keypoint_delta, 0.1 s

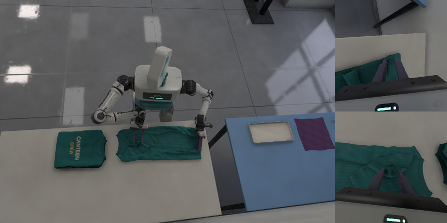R -22 1739 566, -3 81 -59, -100 0 5, 50. L 468 1750 530, 9 72 -69, 9 -69 -72, 28. Base. Camera 2587, 11 90 43, 99 -12 0

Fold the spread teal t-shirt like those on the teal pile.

R498479492503511517502511515 L500476494498520513496517527 B500500500
